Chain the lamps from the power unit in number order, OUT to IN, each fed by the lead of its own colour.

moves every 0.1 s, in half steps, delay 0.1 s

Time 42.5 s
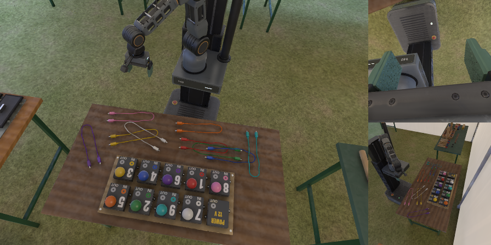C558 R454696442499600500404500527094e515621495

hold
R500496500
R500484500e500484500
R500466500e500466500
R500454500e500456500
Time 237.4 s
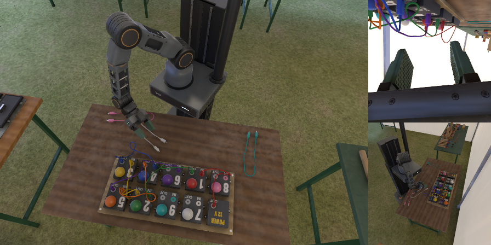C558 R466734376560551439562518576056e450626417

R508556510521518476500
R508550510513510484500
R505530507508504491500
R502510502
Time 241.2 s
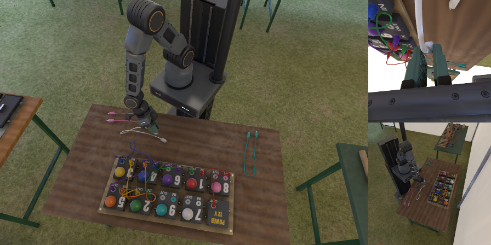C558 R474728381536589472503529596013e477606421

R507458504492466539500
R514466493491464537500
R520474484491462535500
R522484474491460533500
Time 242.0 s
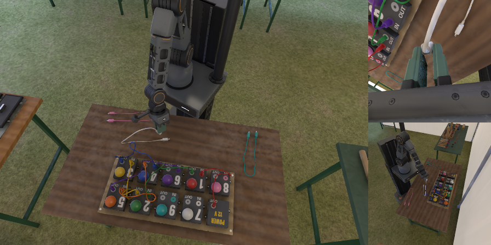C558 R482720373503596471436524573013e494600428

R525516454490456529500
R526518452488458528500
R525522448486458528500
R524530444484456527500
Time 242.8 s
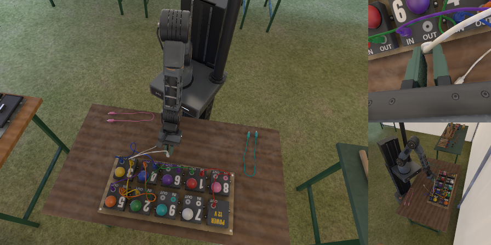C558 R491737350492586450402501517013e497614402

R497564473502492502500
R496534487
hold
hold
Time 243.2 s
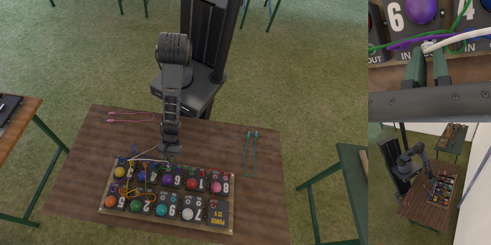C558 R490746346493587450401500514013e496621394

hold
R499510494
R498520489
R500522492
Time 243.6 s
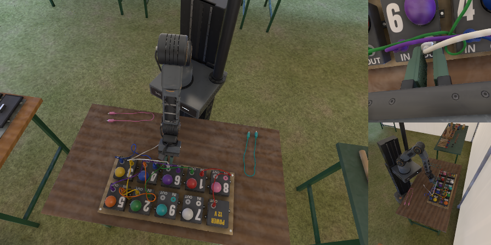C558 R490748345493587450401500514013e496623393

R498516498
R500514500
R500518502
R499524504
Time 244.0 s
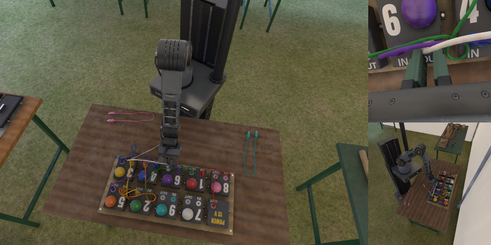C558 R490751344493586449401500514013e496626390

R499526504
R499526504
hold
hold
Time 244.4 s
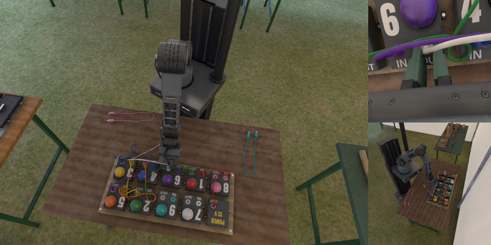C558 R490752344493585448401500514013e496627389

R499508504506500499504
R500502502506500499510
R500500502
hold
hold
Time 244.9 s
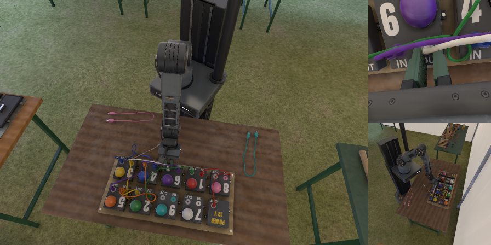C558 R490752344493586450401500514019e496627390

R500494502
R502476511
R504454523500502500500
R505424536509508496500
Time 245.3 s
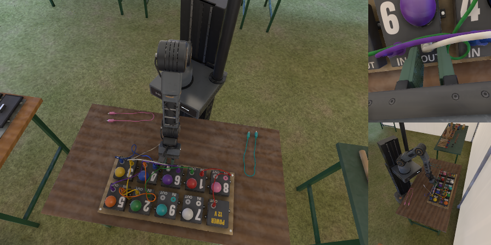C558 R490749346493587450401500514023e496622393

R508402542523514488533
R511390547530520482500
R509394549533522478500
R495420554535526476500
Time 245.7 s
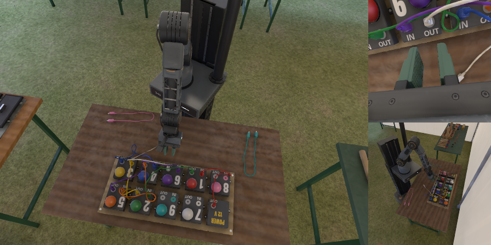C558 R492728355497594465403506525033e498605415

R484448558537528477500
R478474559539528477500
R475490556540528475500
R476506550542526476500
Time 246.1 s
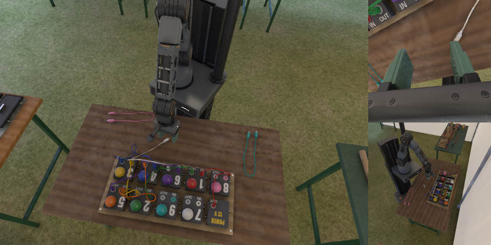C558 R489718367509599491412512546056e494602422

R478518540542524476500
R484530531540522473500
R485536524540520473500
R488540520540520471500
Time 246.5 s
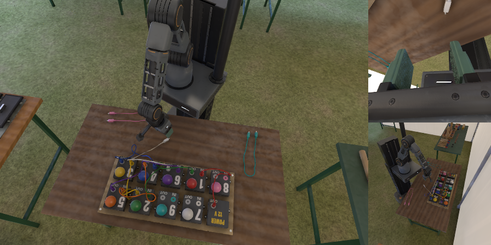C558 R485723376529594516425512565056e486608412

R489540514538520471500
R489542512538518471500
R489544512537516469500
R490546510535518466500
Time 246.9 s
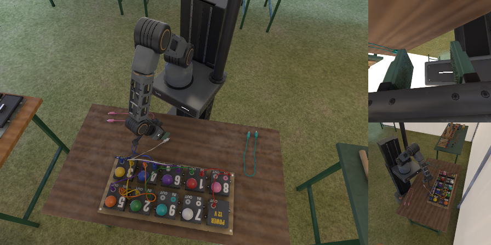C558 R482732379551578536436506577056e475623399

R488546510533518468500
R489546512525514476500
R491544513515508487500
R494528509507504493500
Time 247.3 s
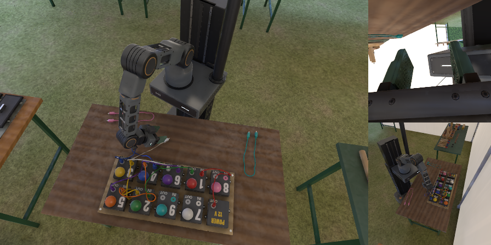C558 R480741381570557544446501584056e465639392

R497510504
hold
hold
hold
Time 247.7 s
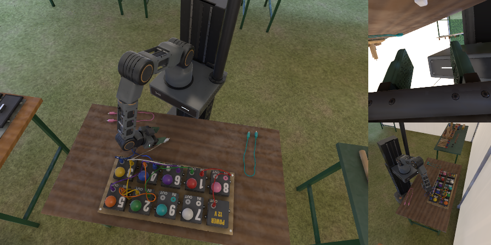C558 R480744382571554544447500585056e464641391

R509520504497494504471
R520542510495490507500
R524552511494488509500
R522550511494488509500
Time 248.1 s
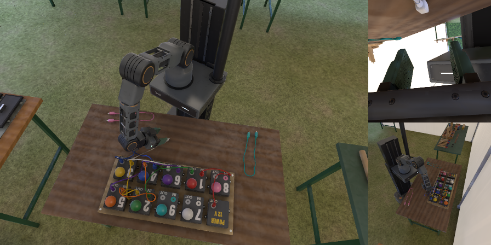C558 R482750383567558546443500582053e466644389

R516548509497492505500
R511544508
R503532505
R500520500
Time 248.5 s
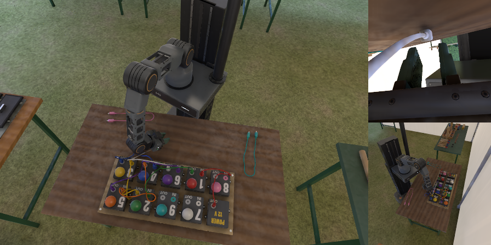C558 R485759385563560548439500579027e467650385

hold
R500504500
hold
hold
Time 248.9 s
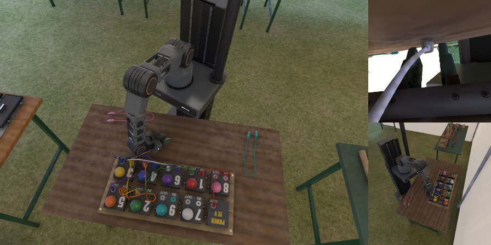C558 R485761385563561548439500580027e467651385

R500498500500500500473
hold
hold
hold
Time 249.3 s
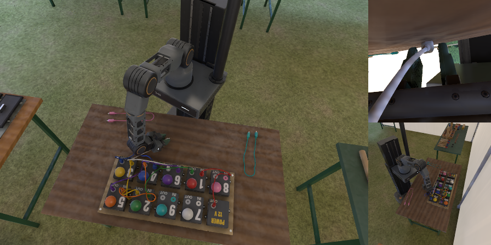C558 R485761385563561548439500580018e467651385

hold
hold
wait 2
R500476500498500502500
R500450500493502503500
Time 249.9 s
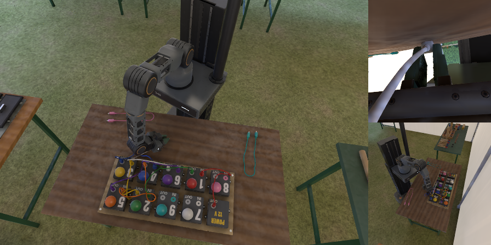C558 R485761385563561548439500580013e467649386

R505432495480510506500
R513426488468520508500
R518426481459522512500
R521428478456520516500
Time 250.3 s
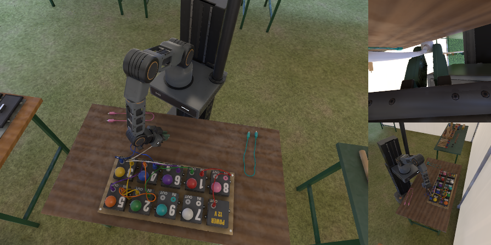C558 R487746383563571530447511584013e471629396

R522432474455516520500
R524434470456512524500
R527440465456506528500
R531444459457500530500
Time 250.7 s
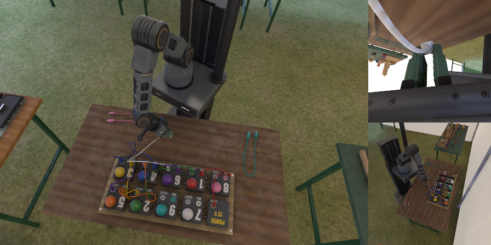C558 R492732377552585498452531582013e483610411

R534450452459496531500
R538456442459494531500
R544462433461492533500
R548466424464490536500
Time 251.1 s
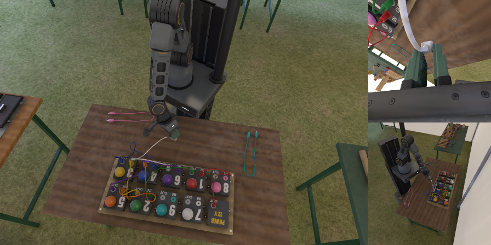C558 R500722366532591472441542569013e495602421

R551472418469492535500
R552476414473494533500
R554480413477496534500
R557482409481500535500
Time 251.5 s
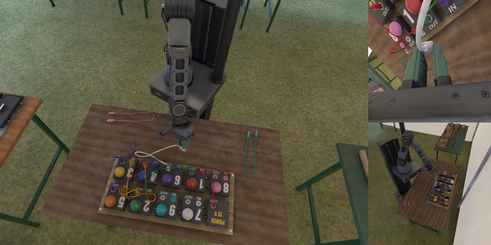C558 R511716349510588454427538557013e504603419

R558486404485506534500
R559492398492510531500
R560502396496514528500
R557514397501520525500
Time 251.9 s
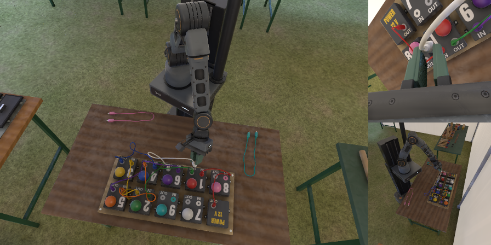C558 R523714328487583446422525558013e515611408

R546536403510524520500
R531566416519528516500
R511594437520524510500
R491612462515516507500
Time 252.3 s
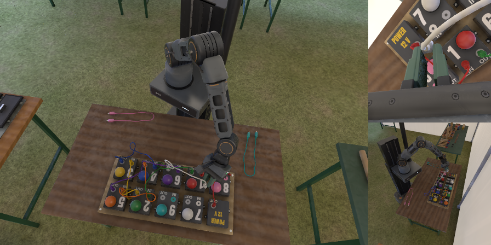C558 R532724310466585459431507572013e525632391

R480608478509508504500
R481588484506504501500
R486558489502502500500
R493526495
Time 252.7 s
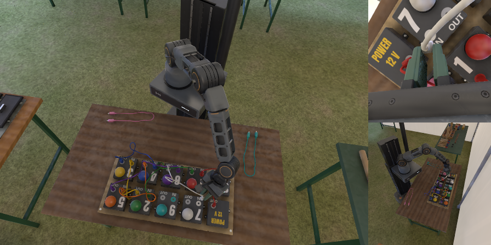C558 R529744305462587468436500577013e526647383

R496506499
hold
hold
hold
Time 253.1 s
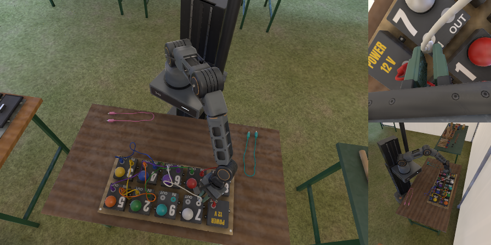C558 R528746305462586468436500577013e526648383

hold
hold
hold
R493512493
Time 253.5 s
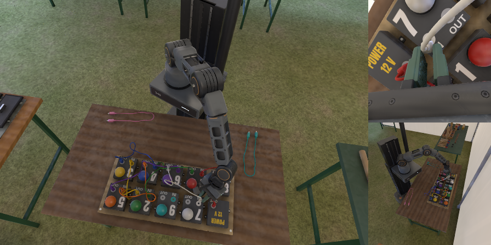C558 R528746305462586468436500577013e526648383

R488522487
R490524490
R497516495
R500516502
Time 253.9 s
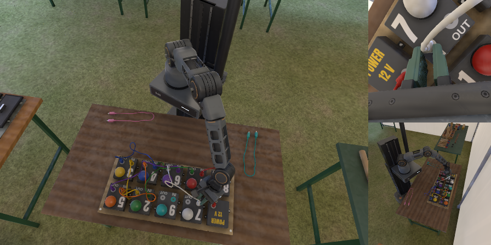C558 R527750303462586468436500577013e526652381

R499520504
R499526504
R497528504
R497522504
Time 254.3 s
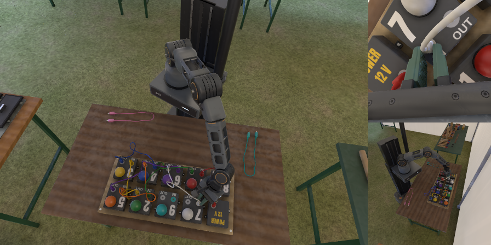C558 R527752304461586466436501577013e526653381

hold
hold
hold
R498510502505500497504
R500502500505500497510
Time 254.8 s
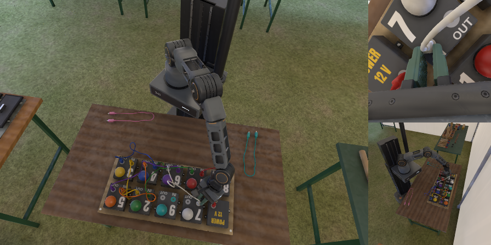C558 R527752304461586466436500577013e526653381

R500500500
hold
hold
R502496502
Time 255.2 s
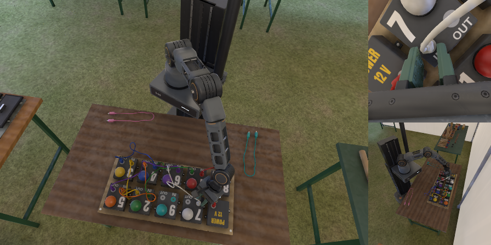C558 R527752304462586468436500577023e526653381

R507480507
R516460513502500502500
R525436519504498503500
R530416524504498503500
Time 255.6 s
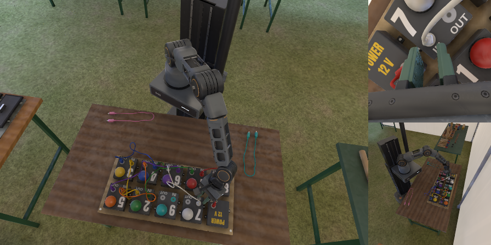C558 R530744306461586468435499576023e527647383

R529406526
R527404526
R524402521
R519404516498500498500
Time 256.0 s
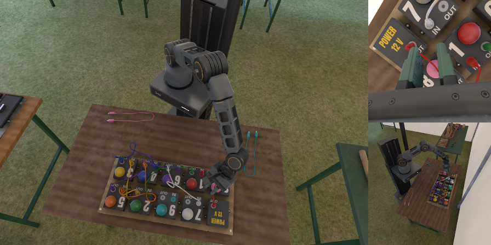C558 R536724311461586469435498576023e528633391

R513422509498502498500
R505442503498502498500
R500470500498502500500
hold
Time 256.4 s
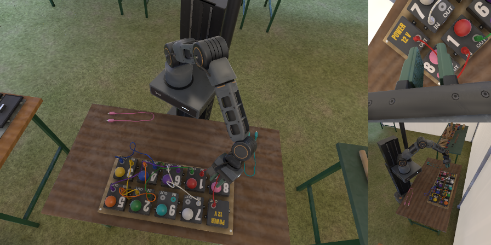C558 R538711313462586467436500576023e527626396

hold
hold
R500500500 B496500500
B485500500
B474500499
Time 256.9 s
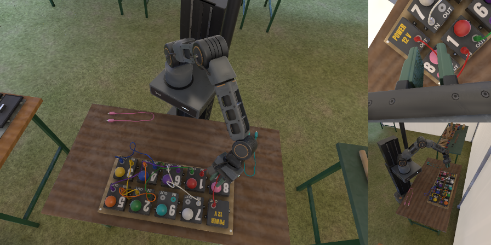C558 R539711313462586467435500576023e529626398

B473500493
B483501489
hold
hold
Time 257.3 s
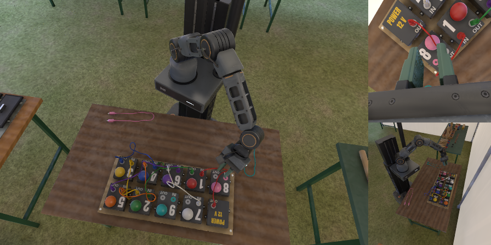C558 R544711322461586467435500576023e532626405

hold
hold
hold
hold
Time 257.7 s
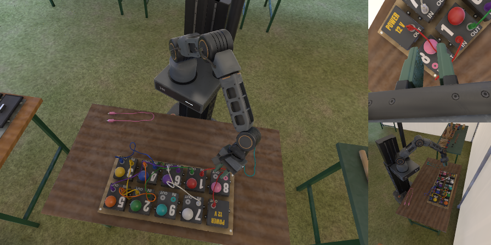C558 R543711321461586468436500577023e532626404

hold
hold
hold
R478504518504502503533 B500500500
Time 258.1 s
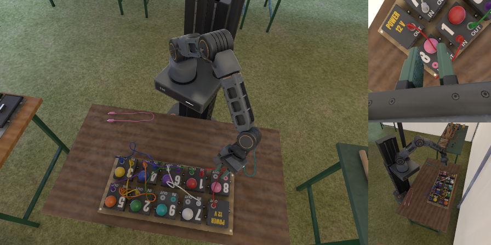C558 R543711321461586467436500577023e532626404

R456510538509502506500
R441514551505488517500
R434516556499468526500
R429518557496456528500
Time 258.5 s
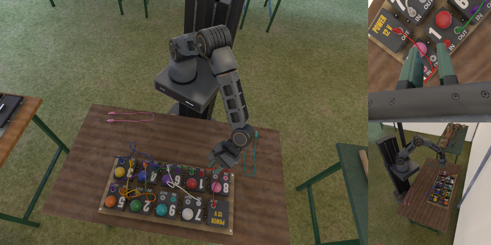C558 R534713329456584467432492573023e529619409

R425516558497452526500
R422514564500448518500
R417512569505446513500
R410508574509446506500
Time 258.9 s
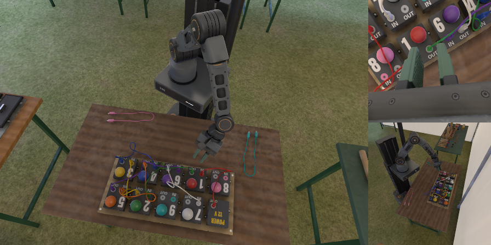C558 R518716342458576450412480543032e520610417

R407508577513450498500
R409506580517458495500
R413504576520464494500
R424502566519472496500
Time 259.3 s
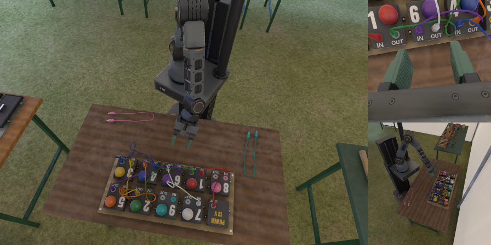C558 R498718359477582447403479509056e506603428

R434502556518478500500
R441500549518480502500
R451500539516484501500
R466500526512488502500
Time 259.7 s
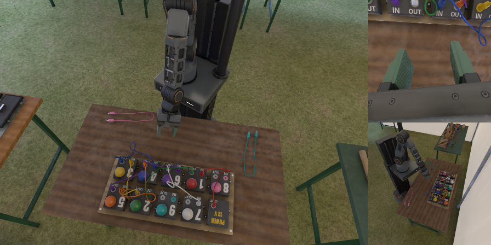C558 R484718371487589455402480491056e500600435

R478502516508492502500
R479502514505494503500
R478500516507494504500
R478500516509494504500
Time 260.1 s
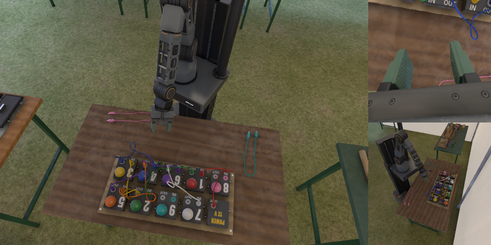C558 R479718375488591460404480483056e499600437

R481500515509496504500
R481500515509496506500
R480500516507494505500
R480498516507494504500
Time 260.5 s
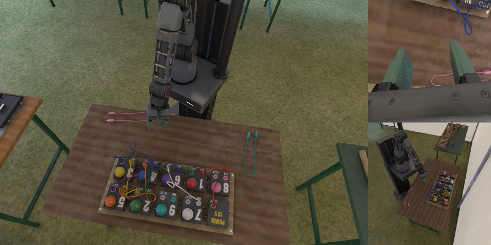C558 R475717378487593465405478478056e498600438

R466498528517488507500
R442496546527478516500
R427494557536474524500
R427494557539472528500
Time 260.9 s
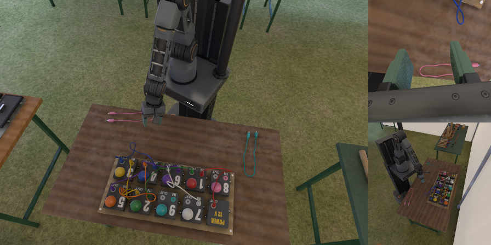C558 R466717385483596477410476463056e496599440

R433494552541472531500
R437496549541472531500
R438498545541472531500
R443500542540472533500
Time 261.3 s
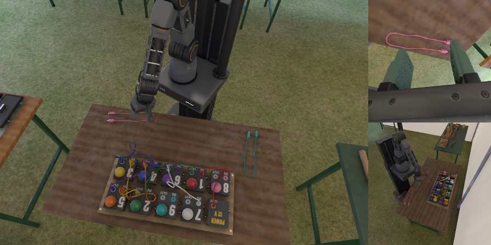C558 R452716397465594500426472439056e494600438

R445502540538472532500
R447504540538472532500
R447506540539470530500
R447510538539468530500
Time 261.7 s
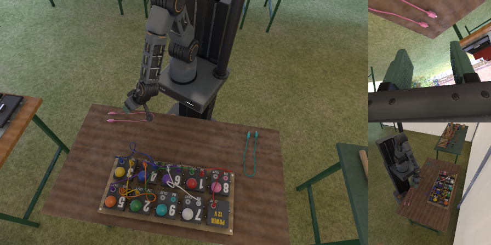C558 R440717405443581516447478418056e490603432

R447516538539468530500
R447524540537466530500
R444538544533462527500
R442554546530458522500
